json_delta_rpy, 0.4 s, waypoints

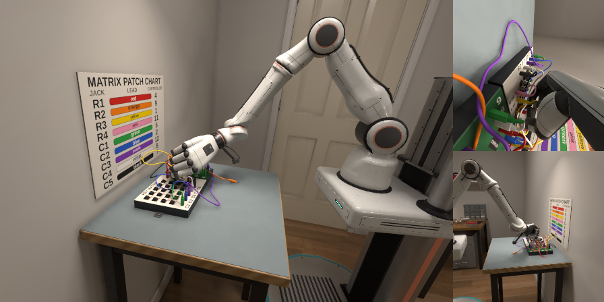R 750 -11 59, 83 -13 -54, 15 99 0, 0, tips 17 55 153, 26 76 158, 9 62 98, -14 58 87, -31 56 79. Base. Camera 557 677 413, 0 -94 -34, -100 -3 9

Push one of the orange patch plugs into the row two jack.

{"arm": {"position": {"x": 1.1, "y": -2.3, "z": 11.3}, "rotation": {"roll": -0.1, "pitch": -0.1, "yaw": -0.4}, "grip": 0.20, "thumb": {"thumb_x": -0.3, "thumb_y": -28.7, "thumb_z": 21.6}, "index": {"index_x": -3.9, "index_y": 27.7, "index_z": 17.9}, "middle": {"middle_x": -0.5, "middle_y": -0.6, "middle_z": 6.2}, "ring": {"ring_x": 0.0, "ring_y": -1.0, "ring_z": 5.0}, "little": {"little_x": 0.7, "little_y": -0.6, "little_z": 3.7}}}
